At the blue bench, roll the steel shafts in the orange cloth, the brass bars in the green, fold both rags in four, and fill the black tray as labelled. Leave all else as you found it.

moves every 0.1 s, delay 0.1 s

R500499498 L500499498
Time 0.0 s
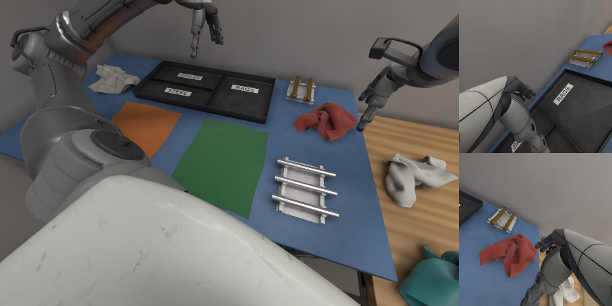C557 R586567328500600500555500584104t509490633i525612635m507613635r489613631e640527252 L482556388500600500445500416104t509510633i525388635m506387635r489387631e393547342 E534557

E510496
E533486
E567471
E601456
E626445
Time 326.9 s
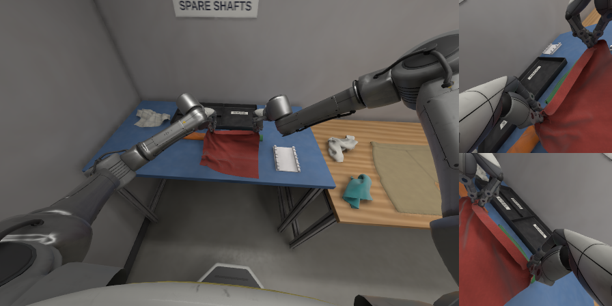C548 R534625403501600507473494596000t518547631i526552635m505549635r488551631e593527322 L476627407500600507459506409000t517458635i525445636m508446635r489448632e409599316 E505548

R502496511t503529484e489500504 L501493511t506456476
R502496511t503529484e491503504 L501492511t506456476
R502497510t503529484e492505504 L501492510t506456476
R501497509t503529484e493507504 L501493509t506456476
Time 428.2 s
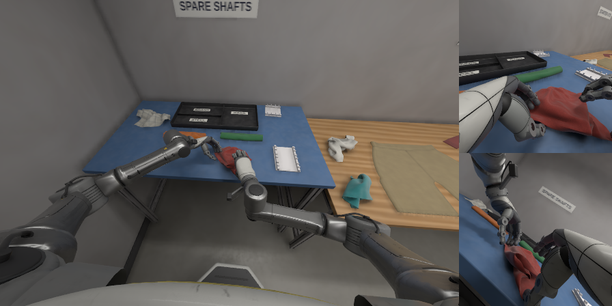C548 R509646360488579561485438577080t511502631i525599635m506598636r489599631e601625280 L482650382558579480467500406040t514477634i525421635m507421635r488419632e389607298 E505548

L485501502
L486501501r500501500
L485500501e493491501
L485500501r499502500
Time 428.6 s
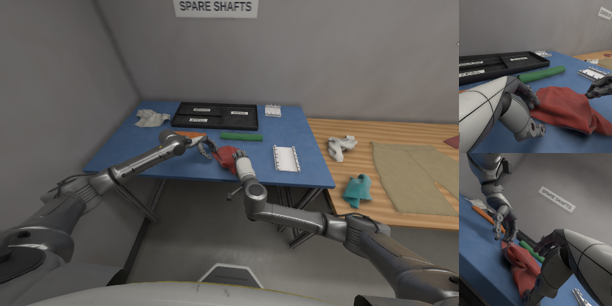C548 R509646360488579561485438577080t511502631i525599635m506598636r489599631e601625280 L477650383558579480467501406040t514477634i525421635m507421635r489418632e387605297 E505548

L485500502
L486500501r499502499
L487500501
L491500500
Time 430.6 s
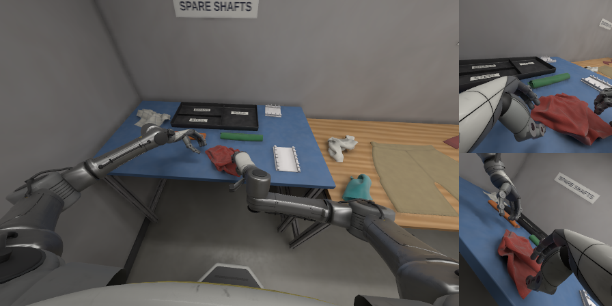C548 R508647360489591539474459588028t515528633i524572635m506574635r489576631e604617288 L463640384563575480469501405040t514477634i525421635m507421635r489421631e378597294 E505548

R500502498490496497500i500504501 L493490499498499497500
R500502498490496497500t500499501i500502500m500501500 L493490499499499497500
R501502498490497497500e501484516 L492489499499499496500
R501502499490497497500 L492489499499499496500
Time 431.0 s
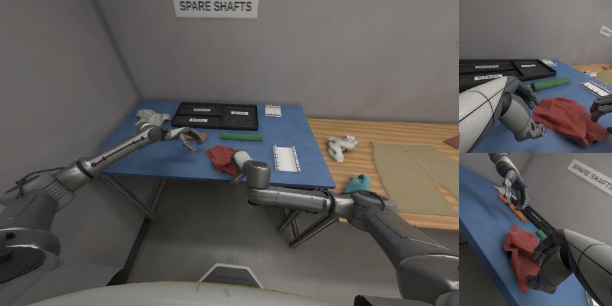C548 R508648359493597524467475591034t514525634i525575635m506576635r489576631e605611295 L459636384568570479470500404040t514477634i525421635m507421635r489421631e375595292 E505548

R501502499490496497500 L493489500499500496500
R500502499490496497500 L494490499499500496500
R501502499491497497500 L494491499498499497500
R501502499492498497500 L493491499499499497500
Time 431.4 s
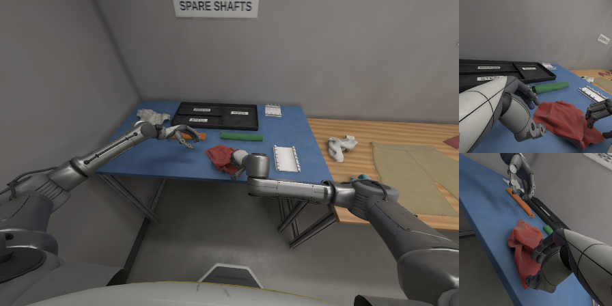C548 R508650358496599511462488592034t514526634i525575635m506576635r489576631e605606299 L457632384571567479471500404040t514477634i525421635m507421635r489421631e374594291 E505548

R501501499494498498500 L495493499499499498500
R500501499495498499500 L497495498
L500496499500500499500
R501499499 L501498499
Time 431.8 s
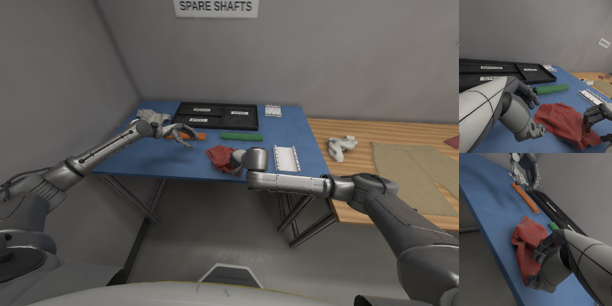C548 R508651358499600503459497591034t514526634i525576635m506576635r489576631e604602302 L455630384573564479472500404040t514477634i525421635m507421635r489421631e373593290 E505548

hold
hold
R501500498
R501501499500499500500
R500503499500498500500
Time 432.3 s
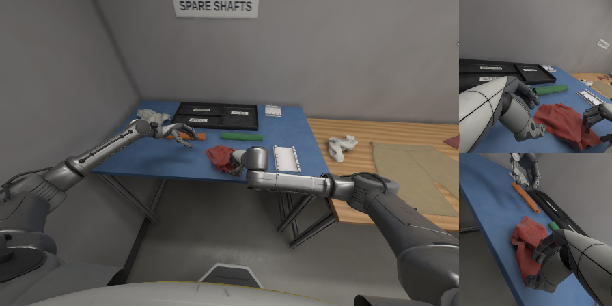C548 R508651358498600503459497591034t514526634i525576635m506576635r489576631e604602302 L455630384574564479472500404040t514477634i525421635m507421635r489421631e373593290 E505548

R500505499500497500500
R500506499500496500500
R501505499500497500500
R501503499500498500500
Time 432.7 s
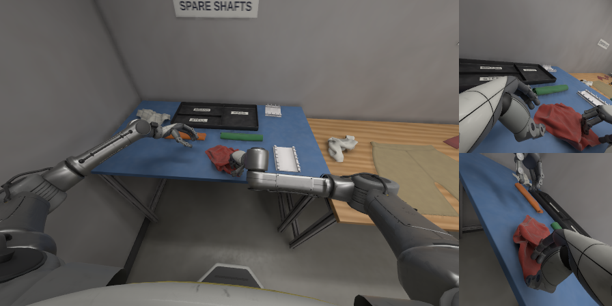C548 R508653358499600503455497589034t514526634i525576635m506576635r489576631e604602302 L455630384574564479472500404040t514477634i525421635m507421635r489421631e373593290 E505548

R501503499500498500500
hold
hold
R501503500t500503500i500499500m500498500r500498500
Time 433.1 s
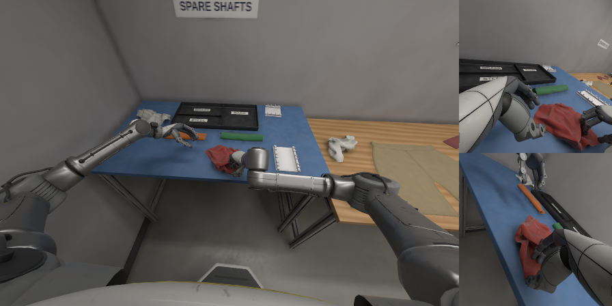C548 R508653358499600502453497588034t514526634i525576635m506576635r489576631e604602303 L455630384574564479472500404040t514477634i525421635m507421635r489421631e373593291 E505548

R500503501t501506500i500496500m500495500r500495500
R500503502m500495500
R499503503t500502499i500496500m500495500r500495500
R499503504i500496500m500495500r500495500
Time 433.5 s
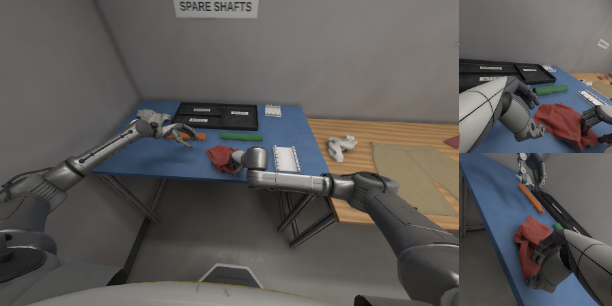C548 R508653359499600502453498588031t514525635i525572635m506571635r489572631e603602304 L455630384574564479472500404040t514477634i525421635m507421635r489421631e373593291 E505548

R499503505i500496500m500495500r500495500
R499503505t501503500i500496500m500495500r500495500
R499503504i500496500m500495500r500495500
R499503504t501504500i500496500m500495500r500495500
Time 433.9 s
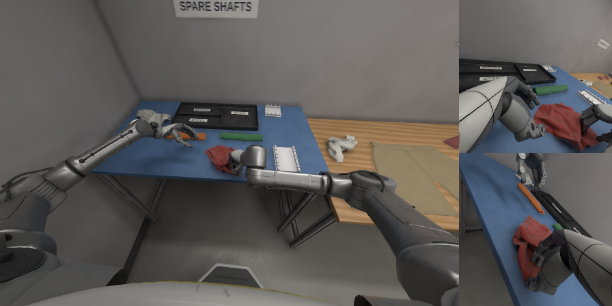C548 R507653361499600502453498588029t513520635i525567635m506564635r489565631e602601304 L455630384574564479472500404040t514477634i525421635m507421635r489421631e373593291 E505548

R499503505i500496500m500495500r500495500
R499503504i500496500m500495500r500495500
R499502503i500495500m500495500r500495500
Ri500495500m500495500r500495500
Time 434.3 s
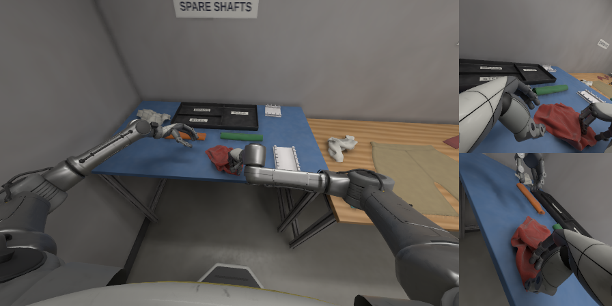C548 R506653362499600502453498589027t513518635i525563635m506559635r489560631e601601305 L455630385574564479472500404040t514477634i525421635m507421635r489421631e373593291 E505548

Ri500495500m500495500r500495500
R501501499i500495500m500495500r500495500
Ri500495500
Ri500494499
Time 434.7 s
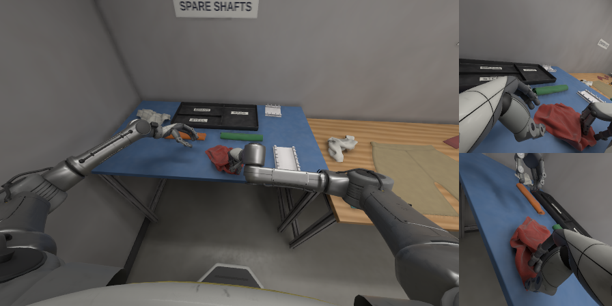C548 R506653362499600502453498588017t514521635i525556636m506552636r489553632e601601305 L455630384574564479472500404040t514477634i525421635m507421635r489421631e373593290 E505548

Rt502516498i499495498m500497499
Rt504532492i497488494m499493496
Rt505544484i495482491m499490494
Rt505538483i495482491m499490494
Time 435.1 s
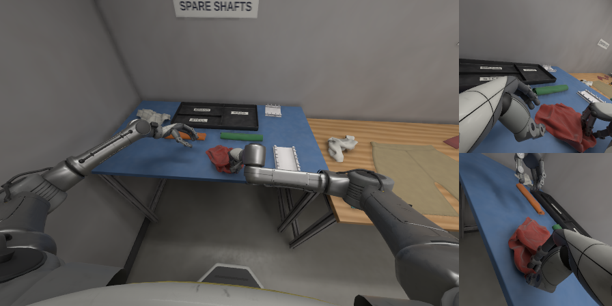C548 R506653362499600502453497588000t516533633i524549633m506549635r489552631e601601305 L455630384574564479472500404040t514477634i525421635m507421635r489421631e373593290 E505548

Rt504537483
Rt505538482i494481489
Rt505540482
Rt505540482
Rt505540482i494482490
R500501499t505540482
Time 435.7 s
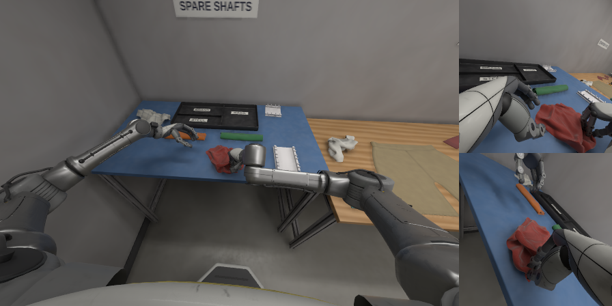C548 R506653363499600503453497588000t516536634i525549634m507551636r489552631e601602305 L455630384574564479472500404040t514477634i525421635m507421635r489421631e373593290 E505548

Rt505540482
Rt505539482
R501500499t505539481
R501499499t505539481
Rt505539481
Rt505538481
Rt505538481
Rt505538481
R500499499t505538481
Rt505538481
Rt505538481
Rt505538481
R501499498t505538481
Rt505538481
Rt505538481
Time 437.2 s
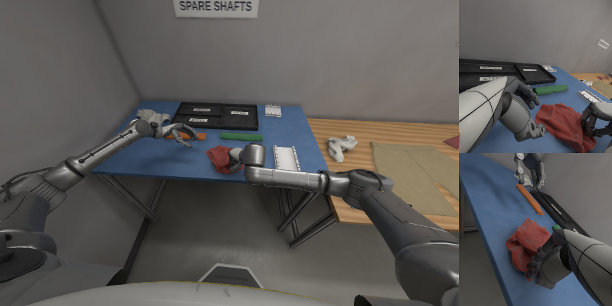C548 R506653362499600502453497588000t516537633i525549634m507552636r489552631e601601304 L455630384574564479472500404040t514477634i525421635m507421635r489421631e373593290 E505548

Rt505537482
Rt505537482
R501498499t505537482
R501496500t505537482
R501492501t505537482e500493505
R500489501t505537482e500491506
R500486501t505537482
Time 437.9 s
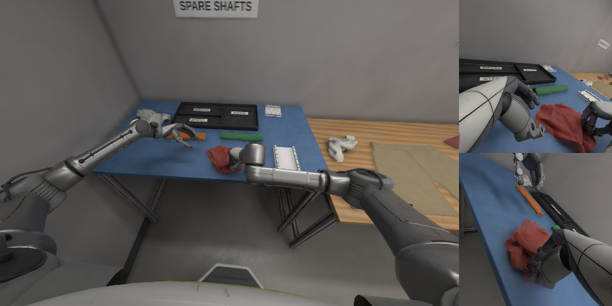C548 R506651363499600503453497588000t516537633i525549634m507552636r489552631e602599306 L455630384574564479472500404040t514477634i525421635m507421635r489421631e373593290 E505548

R500483502t505537482
R500480503t505537482
R500478504t505537482
R501475505t505537482
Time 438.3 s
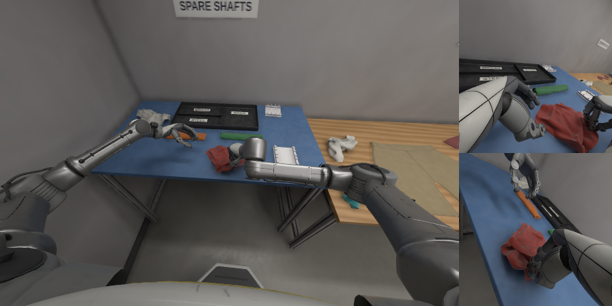C548 R505645364499600503453497588000t516537633i525549634m507552636r489552631e602597307 L455630384574564479472500404040t514477634i525421635m507421635r489421631e373593290 E505548

R501472507t505537482
R501471508t505537482
R501471507t505537482e500479511
R501473507t505537482
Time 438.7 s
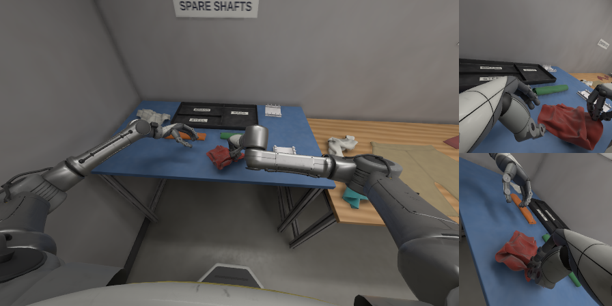C548 R505633367499600503453497588000t516537633i525549634m507552636r489552631e602588312 L455630384574564479472500404040t514477634i525421635m507421635r489421631e373593290 E505548

R501477506t505537482
R501483504t505537482
R501489501t505537482
R501494500t505537482
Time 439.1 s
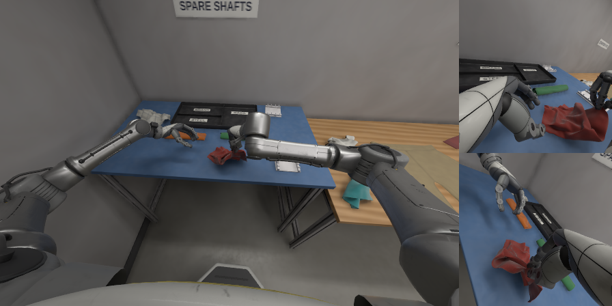C548 R505625370499600502453497588000t516537633i525549634m507552636r489552631e602583314 L455630384574564479472500404040t514477634i525421635m507421635r489421631e373593290 E505548

Rt505537482
Rt505537482
Rt505537482
Rt505537482
Rt505537482
R501496499t505537482
R502491500t505537482
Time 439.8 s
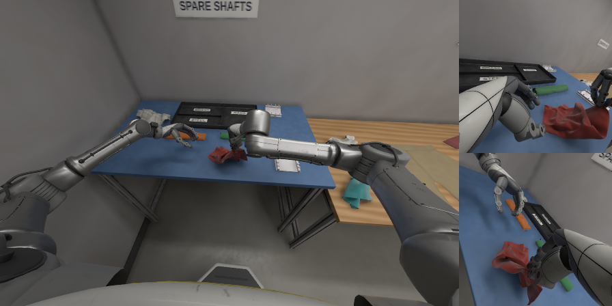C548 R505624370499600503453497588000t516537633i525549634m507552636r489552631e602583314 L455630384574564479472500404040t514477634i525421635m507421635r489421631e373593290 E505548

R503483502t505537482
R504476503t505537482
R504469505t505537482
R505464506t505537482
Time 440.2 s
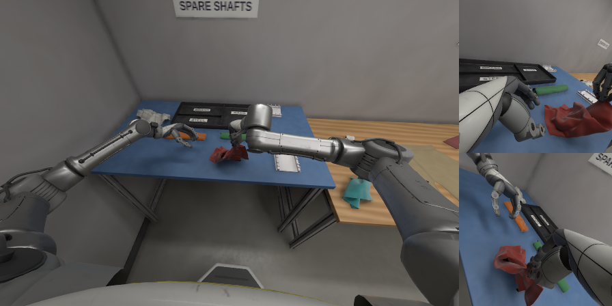C548 R506619371499600503453497588000t516537633i525549634m507552636r489552631e602580316 L455630384574564479472500404040t514477634i525421635m507421635r489421631e373593290 E505548

R505462506t505537482e502475507
R505462505t505537482e502473507
R505462505t505537482e501474506
R505462506t505537482e500476505
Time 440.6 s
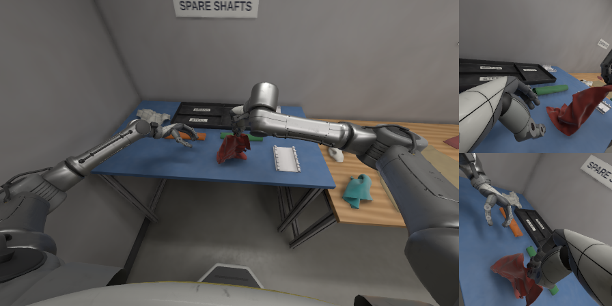C548 R508602374498600503453497588000t516537633i525549634m507552636r489552631e603567319 L455629384574564479472500404040t514477634i525421635m507421635r489421631e373593290 E505548

R506462506t505537482e501475504
R506463504501501500500t505537482
R506462503502502501500t505537482
R506462502502502501500t505537482
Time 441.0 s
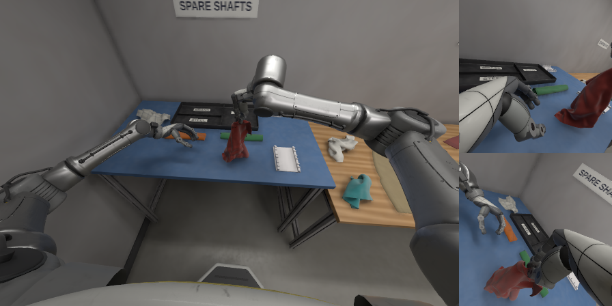C548 R510587377498600504454496589000t516537633i525549634m507552636r489552631e604558320 L455630384574564479472500404040t514477634i525421635m507421635r489421631e373593290 E505548

R506462501502503501500t505537482
R506462501502503501500t505537482
R506462500503503501500t505537482
R506462500503503501500t505537482
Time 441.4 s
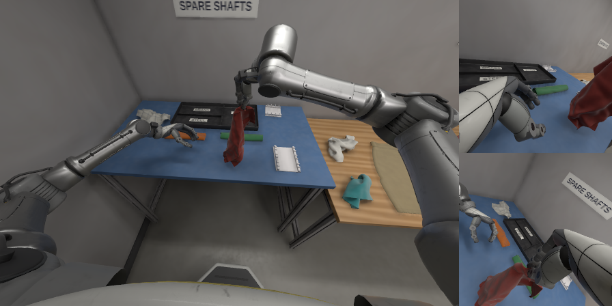C548 R511574378497600506457493590000t516537633i525549634m507552636r489552631e604551320 L455630384574564479472500404040t514477634i525421635m507421635r489421631e373593290 E505548

R507462500503504501500t505537482
R506463500503504501500t505537482
R506467500502503501500t505537482
R505471500502502501500t505537482
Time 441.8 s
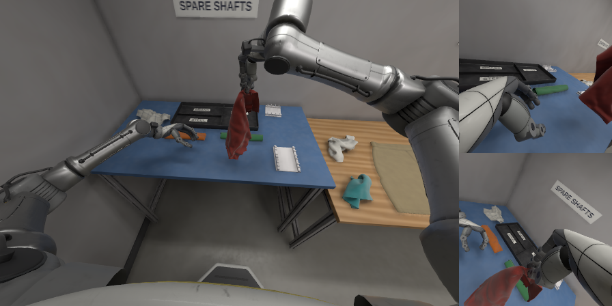C548 R514557379496599511462488592000t516537633i525549634m507552636r489552631e604542320 L455630384574564479472500404040t514477634i525421635m507421635r489421631e373593290 E505548

R504479500502502501500t505537482
R503487499t505537482
R502494499t505537482
Rt505537482
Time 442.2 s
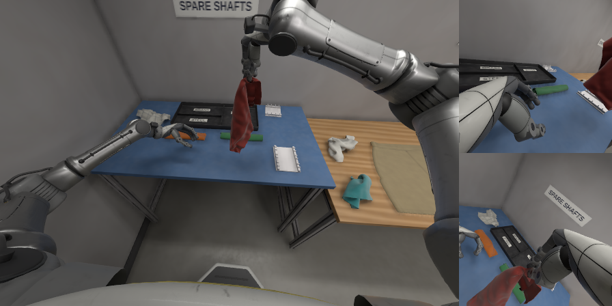C548 R515550379495599513464486592000t516537633i525549634m507552636r489552631e604538320 L455630384574564479472500404040t514477634i525421635m507421635r489421631e373593290 E505548

Rt505537482
R501499498t505537482
Rt505537482
Rt505537482
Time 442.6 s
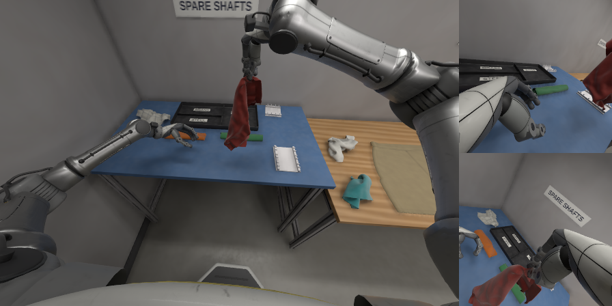C548 R515549379495599513464486592000t516537633i525549634m507552636r489552631e604538320 L455630384574564479472500404040t514477634i525421635m507421635r489421631e373593290 E505548

Rt505537482
Rt505537482
R502499498t505537482
Rt505537482
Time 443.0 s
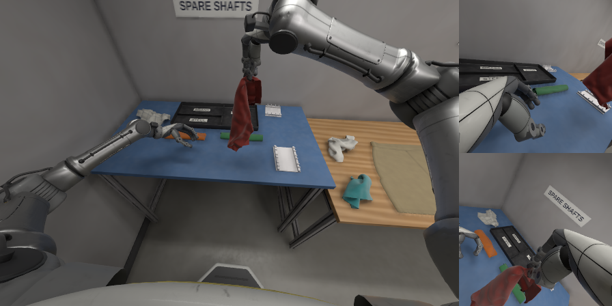C548 R515549379495599513464486592000t516537633i525549634m507552636r489552631e604538320 L455630384574564479472500404040t514477634i525421635m507421635r489421631e373593290 E505548

Rt505537482
Rt505537482
Rt505537482
Rt505537482
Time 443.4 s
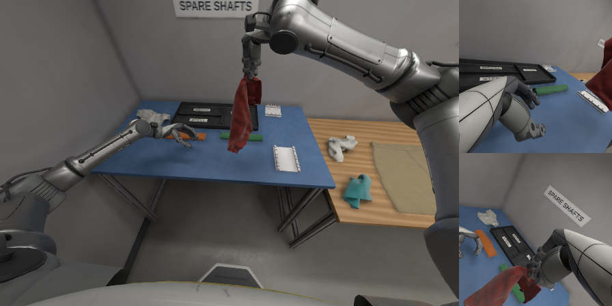C548 R515549379495599513464486592000t516537633i525549634m507552636r489552631e604538320 L455630384574564479472500404040t514477634i525421635m507421635r489421631e373593290 E505548

Rt505537482
Rt505537482
Rt505537482
Rt505537482
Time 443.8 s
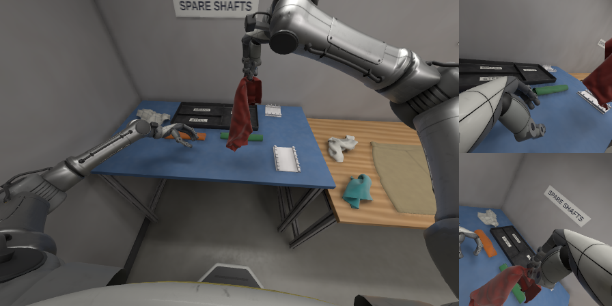C548 R515549379495599513464486592000t516537633i525549634m507552636r489552631e604538320 L455630384574564479472500404040t514477634i525421635m507421635r489421631e373593290 E505548

Rt505537482
Rt505537482
Rt505537482
Rt505537482
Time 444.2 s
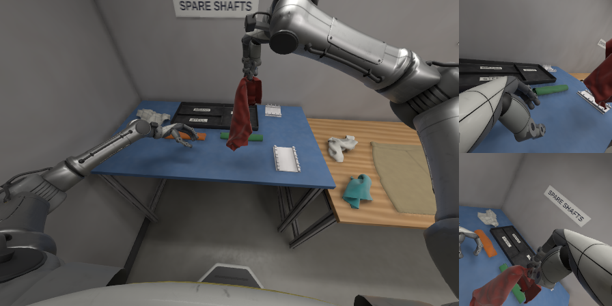C548 R515549379495599513464486592000t516537633i525549634m507552636r489552631e604538320 L455630384574564479472500404040t514477634i525421635m507421635r489421631e373593290 E505548

Rt505537482
Rt505537482
Rt505537482
Rt505537482
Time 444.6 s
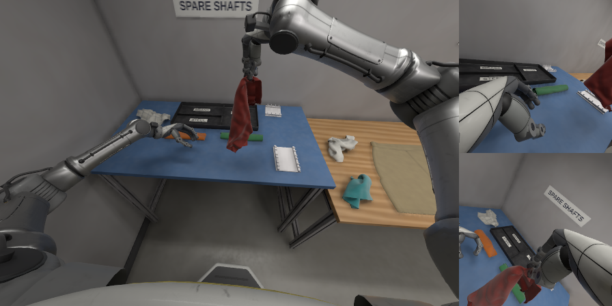C548 R515549379495599513464486592000t516537633i525549634m507552636r489552631e604538320 L455630384574564479472500404040t514477634i525421635m507421635r489421631e373593290 E505548

Rt505537482
Rt505537482
Rt505537482
Rt505537482
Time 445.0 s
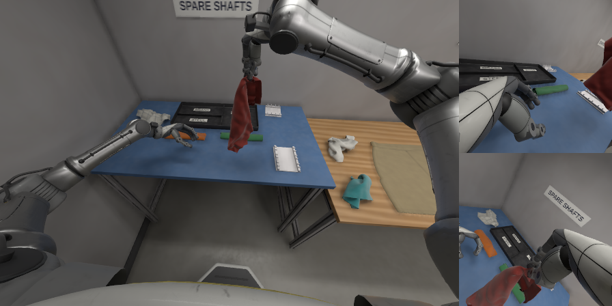C548 R515549379495599513464486592000t516537633i525549634m507552636r489552631e604538320 L455630384574564479472500404040t514477634i525421635m507421635r489421631e373593290 E505548

Rt505537482
Rt505537482
Rt505537482
Rt505537482
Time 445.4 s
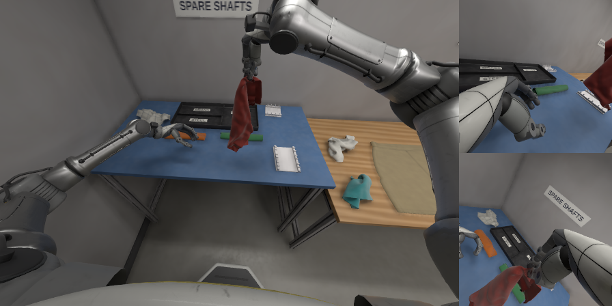C548 R515549379495599513464486592000t516537633i525549634m507552636r489552631e604538320 L455630384574564479472500404040t514477634i525421635m507421635r489421631e373593290 E505548

Rt505537482
Rt505537482
Rt505537482
Rt505537482
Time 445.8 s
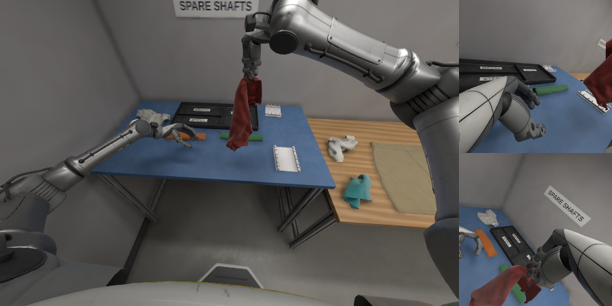C548 R515549379495599513464486592000t516537633i525549634m507552636r489552631e604538320 L455630384574564479472500404040t514477634i525421635m507421635r489421631e373593290 E505548

Rt505537482
Rt505537482
Rt505537482
Rt505537482
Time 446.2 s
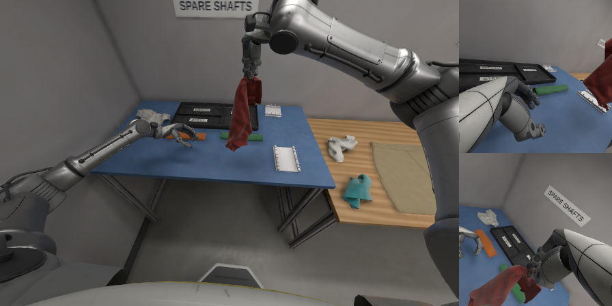C548 R515549379495599513464486592000t516537633i525549634m507552636r489552631e604538320 L455630384574564479472500404040t514477634i525421635m507421635r489421631e373593290 E505548

Rt505537482
Rt505537482
Rt505537482
Rt505537482
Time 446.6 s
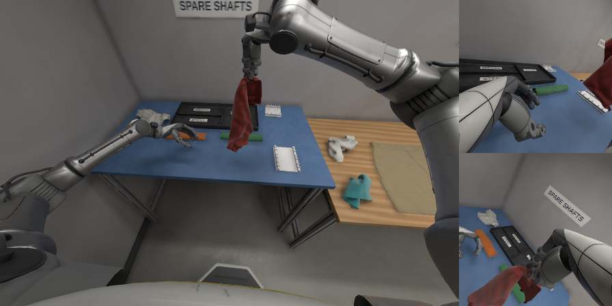C548 R515549379495599513464486592000t516537633i525549634m507552636r489552631e604538320 L455630384574564479472500404040t514477634i525421635m507421635r489421631e373593290 E505548

Rt505537482
Rt505537482
Rt505537482
Rt505537482
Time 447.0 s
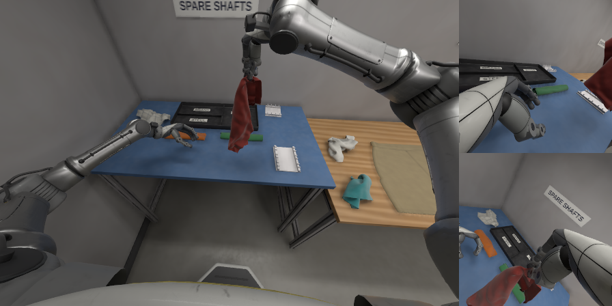C548 R515549379495599513464486592000t516537633i525549634m507552636r489552631e604538320 L455630384574564479472500404040t514477634i525421635m507421635r489421631e373593290 E505548

Rt505537482
Rt505537482
Rt505537482
Rt505537482
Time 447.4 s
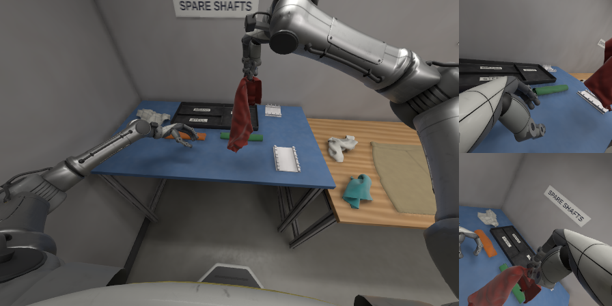C548 R515549379495599513464486592000t516537633i525549634m507552636r489552631e604538320 L455630384574564479472500404040t514477634i525421635m507421635r489421631e373593290 E505548

Rt505537482
Rt505537482
Rt505537482
Rt505537482
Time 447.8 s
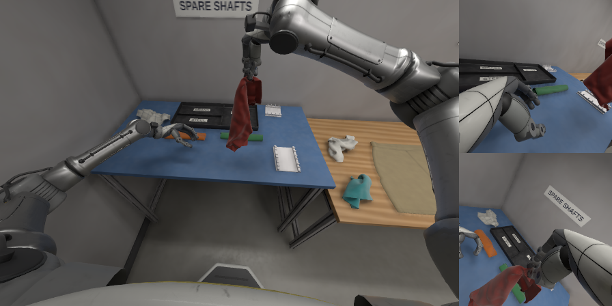C548 R515549379495599513464486592000t516537633i525549634m507552636r489552631e604538320 L455630384574564479472500404040t514477634i525421635m507421635r489421631e373593290 E505548

Rt505537482
Rt505537482
Rt505537482
Rt505537482
Rt505537482
Rt505537482
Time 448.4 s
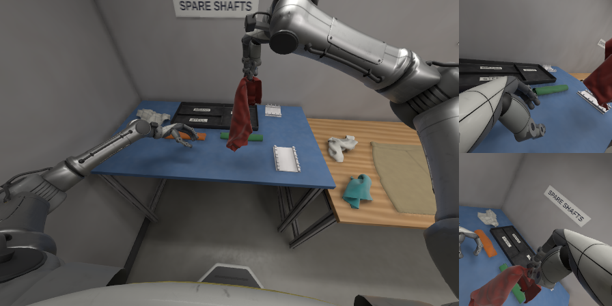C548 R515549379495599513464486592000t516537633i525549634m507552636r489552631e604538320 L455630384574564479472500404040t514477634i525421635m507421635r489421631e373593290 E505548

Rt505537482
Rt505537482
Rt505537482
Rt505537482
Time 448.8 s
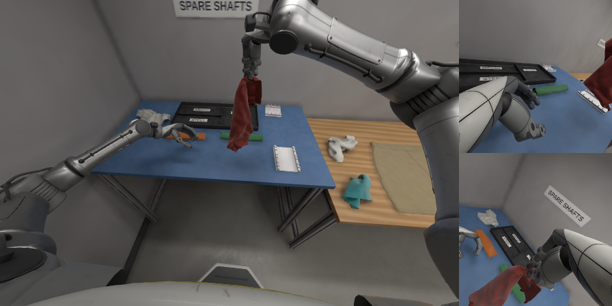C548 R515549379495599513464486592000t516537633i525549634m507552636r489552631e604538320 L455630384574564479472500404040t514477634i525421635m507421635r489421631e373593290 E505548

Rt505537482
Rt505537482
Rt505537482
Rt505537482
Rt505537482
Rt505537482 Lt500502500i500498500m500498500r500498500
Rt505537482 Lt499505500i500495500m500495500r500494500
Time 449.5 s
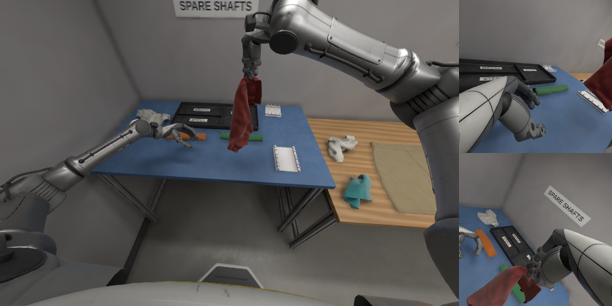C548 R515549379495599513464486592000t516537633i525549634m507552636r489552631e604538320 L455630384574564479472500404041t514478634i525421635m507421635r489421631e373593290 E505548

R501499498500499500500t505537482 Lt499508500i500492500m500492500r500491500
R501500498500497500500t505537482 L502498499499500499500t499508500i500492500m500492500r500492500
R501500498500496500500t505537482e504500498 L503498500499501499500
R502501498500495500500t505537482 L503498500500501499500
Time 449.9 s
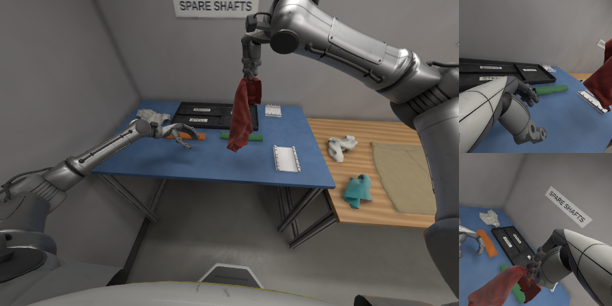C548 R515550379495599513461486591000t516537633i525549634m507552636r489552631e605538320 L455629384574563478471500404058t513486634i525412635m507412635r489412631e373593290 E505548

R502501498500494500500t505537482 L503497500500501498500
R501502498500492501500t505537482 L504497500499501497500
R501503498500490501500t505537482 L505497501499502497500
R502504498500489500500t505537482 L505497502498502497500
